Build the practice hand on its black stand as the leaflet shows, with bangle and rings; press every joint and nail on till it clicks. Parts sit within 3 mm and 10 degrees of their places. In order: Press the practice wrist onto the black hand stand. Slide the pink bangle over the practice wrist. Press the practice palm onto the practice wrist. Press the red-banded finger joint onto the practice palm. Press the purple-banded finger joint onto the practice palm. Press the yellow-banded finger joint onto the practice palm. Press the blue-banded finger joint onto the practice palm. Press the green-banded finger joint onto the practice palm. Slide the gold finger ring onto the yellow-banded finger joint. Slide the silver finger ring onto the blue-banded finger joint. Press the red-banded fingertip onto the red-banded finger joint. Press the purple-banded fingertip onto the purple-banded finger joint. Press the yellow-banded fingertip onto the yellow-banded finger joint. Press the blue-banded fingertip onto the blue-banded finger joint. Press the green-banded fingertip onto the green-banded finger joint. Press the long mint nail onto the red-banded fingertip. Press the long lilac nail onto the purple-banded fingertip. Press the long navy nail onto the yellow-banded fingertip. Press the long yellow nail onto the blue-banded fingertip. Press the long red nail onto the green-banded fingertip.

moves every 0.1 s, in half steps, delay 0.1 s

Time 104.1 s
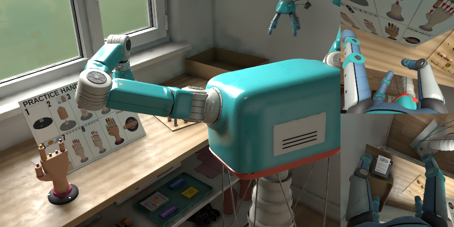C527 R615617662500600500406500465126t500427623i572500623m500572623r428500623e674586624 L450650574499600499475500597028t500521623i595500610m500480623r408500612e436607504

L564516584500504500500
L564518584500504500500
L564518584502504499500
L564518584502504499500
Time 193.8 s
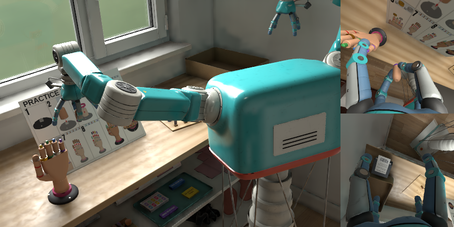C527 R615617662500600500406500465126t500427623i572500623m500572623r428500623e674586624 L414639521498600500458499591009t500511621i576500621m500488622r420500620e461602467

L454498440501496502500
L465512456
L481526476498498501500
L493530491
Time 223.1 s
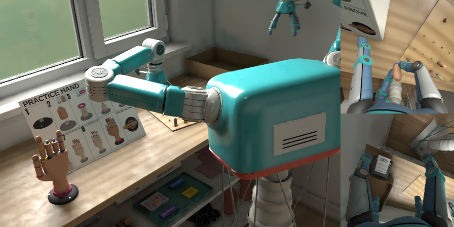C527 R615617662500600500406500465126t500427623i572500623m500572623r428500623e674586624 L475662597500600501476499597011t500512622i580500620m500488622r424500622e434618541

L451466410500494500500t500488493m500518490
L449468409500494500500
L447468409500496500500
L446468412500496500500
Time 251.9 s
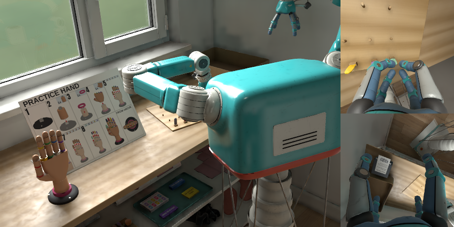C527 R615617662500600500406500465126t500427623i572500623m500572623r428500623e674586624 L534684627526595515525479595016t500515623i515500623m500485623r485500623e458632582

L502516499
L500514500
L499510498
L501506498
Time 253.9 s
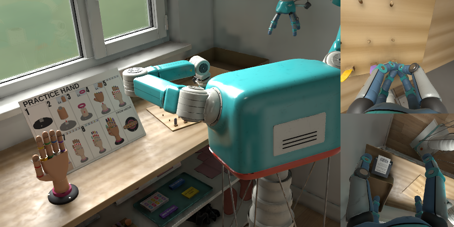C527 R615617662500600500406500465126t500427623i572500623m500572623r428500623e674586624 L534689627526595514525479595000t500505621i506500622m500492622r494500623e458635582

L502466499
L499472498
L499484498
hold
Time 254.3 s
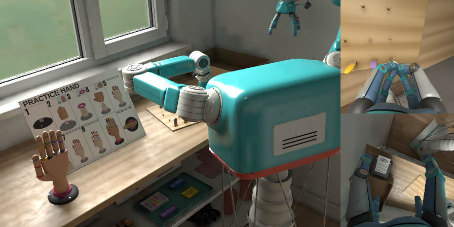C527 R615617662500600500406500465126t500427623i572500623m500572623r428500623e674586624 L534683628526595515525479595000t500505621i506500622m500492622r494500622e458632582

hold
L498482494500498500500
L492466488
L477450471
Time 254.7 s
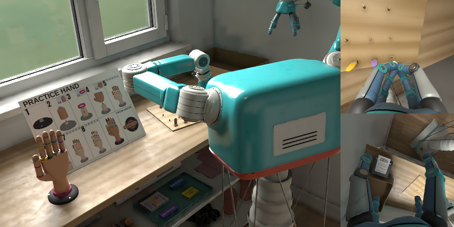C527 R615618662500600500406500465126t500427623i572500623m500572623r428500623e674586624 L534681627526595515524479595000t500505621i506500622m500492622r494500622e458631582

L461438453500498500500t500472474m500540452
L449434440
L445436432498498501500
L442440429498498501500
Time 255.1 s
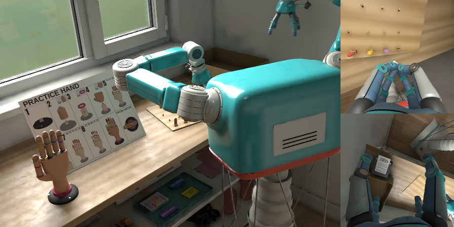C527 R615617662500600500406500465126t500427623i572500623m500572623r428500623e674586624 L526669618526595515523478595000t500505621i506500622m500492622r494500622e450624573

L440442428498498501500e453460418
L439444426498496501500
L440446428
L437446426498498501500
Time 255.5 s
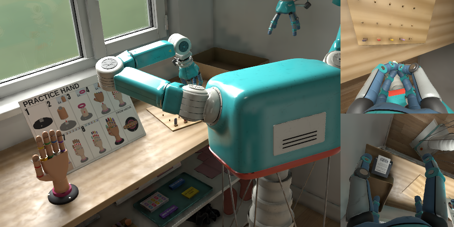C527 R615617662500600500406500465126t500427623i572500623m500572623r428500623e674586624 L512656603525595516520479596000t500505621i506500622m500492622r494500622e439615555

L438446428498496501500
L439444426
L439444426499498502500
L437448426499496502500
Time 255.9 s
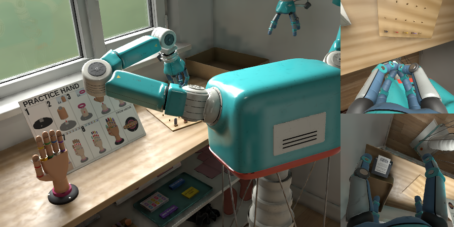C527 R615617662500600500406500465126t500427623i572500623m500572623r428500623e674586624 L499645587525596516518480596000t500505621i506500622m500492622r494500622e434609531

L435450427
L435452427500498500500
L433456428498496501500t500472475i460499451m500540451r540499451
L431460426498496501500e550488390
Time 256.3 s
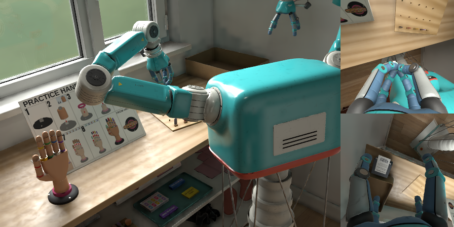C527 R615617662500600500406500465126t500427623i572500623m500572623r428500623e674586624 L484634571523596516516480597000t500505621i506500622m500492622r494500622e438604502

L427462427498496501500e551496402
L425466426i460499451r540499452e550500415
L425470426499496502500e549502430
L425474428e544506442
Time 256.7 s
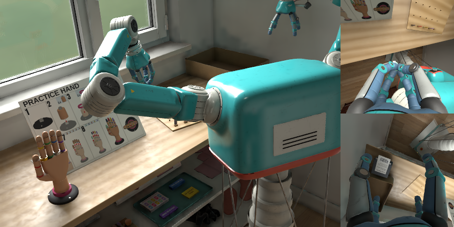C527 R615617662500600500406500465126t500427623i572500623m500572623r428500623e674586624 L468626555523596516513481597000t500505621i506500622m500492622r494500622e449602480

L421478429499496502500e537508454
L419482429e529508465
L419486429499496502500e522508475
L419488429499496502500
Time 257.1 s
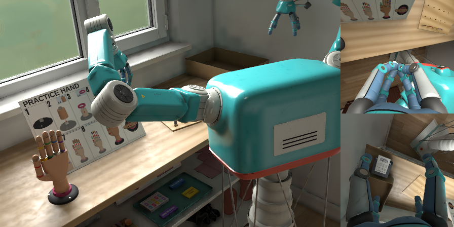C527 R615617662500600500406500465126t500427623i572500623m500572623r428500623e674586624 L451621540522596516510481598000t500505621i506500622m500492622r494500622e457604469

L418492430499496502500
L416496432498496501500t500473476i460499451r540499452
L416498432498496501500e510484499
L415500435499496502500e512472505
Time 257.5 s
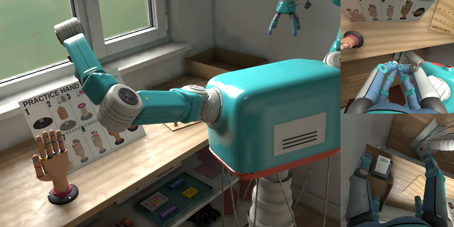C527 R615617662500600500406500465126t500427623i572500623m500572623r428500623e674586624 L432620524521596517507481598000t500505621i506500622m500492622r494500622e460605466

L414502433e504470513
L414504433499498502500i460499451m500541450r540499452e494472523
L413504436499496502500i460499450r540499452e484474532
L413508437i460499450r540499452e474480541
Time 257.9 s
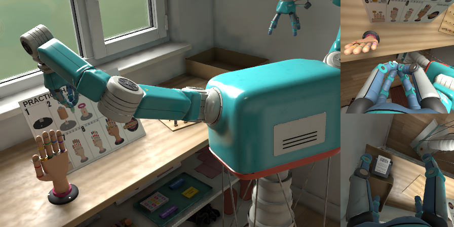C527 R615617662500600500406500465126t500427623i572500623m500572623r428500623e674586624 L414621509520596517505482598000t500505621i506500622m500492622r494500622e461599469

L415514437499498502500i460499450r540499452e464488548
L418528440499498502500i460499450r540499452e454504551
L424542445499498502500i460499450r540499452e449516554
L445554462499498502500t500473477i460499451r540499453
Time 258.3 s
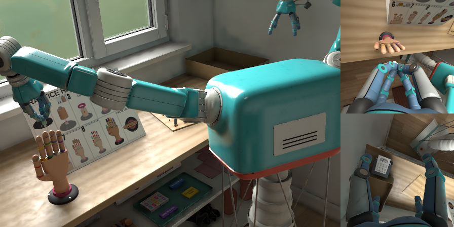C527 R615617662500600500406500465126t500427623i572500623m500572623r428500623e674586624 L396624495519597517503482598000t500505621i506500622m500492622r494500622e453597479

L469558480499498502500i460499451r540499453
L486552494i460499451r540499453
L496546499i460499450r540498452
L498542501i460499450r540498452
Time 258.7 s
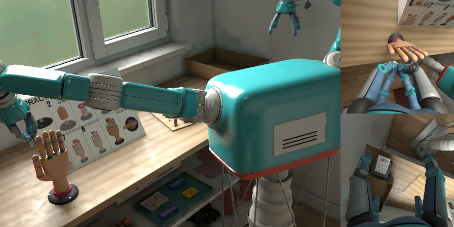C527 R615617662500600500406500465126t500427623i572500623m500572623r428500623e674586624 L388636489518597517502482598000t500505621i506500622m500492622r494500622e448600482

L500538500i460499450r540498452
L500530500i460499450r540498452
L500518500i460498450m500541449r540498452
L500508500i460498450r540498452
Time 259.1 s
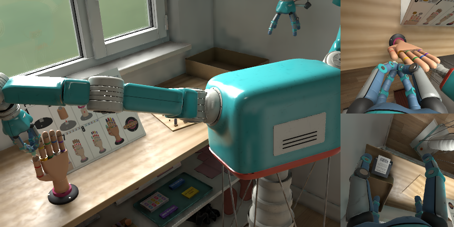C527 R615617662500600500406500465126t500427623i572500623m500572623r428500623e674586624 L388645490518597517502483598000t500505621i506500622m500492622r494500622e450601480

Li460498450r540498452
Li460498450r540498452
Li460498450r540498452
Li460498450r540498452
L500498500i460498450r540498453
L501500502i460498450r540498453
L501502504500498500500i460498450r540498453
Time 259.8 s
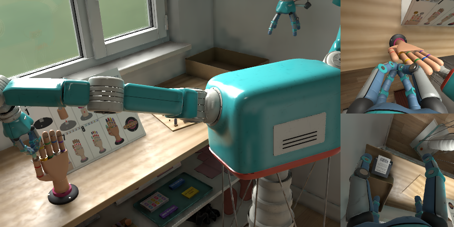C527 R615617662500600500406500465126t500427623i572500623m500572623r428500623e674586624 L387646490518597517502483598000t500505621i506500622m500492622r494500622e450601479

L501502504t500474478i460498450r540498453
L501502502i460498450r540498453
L501502502i460498449m500541448r540498452
Li460498450r540498452
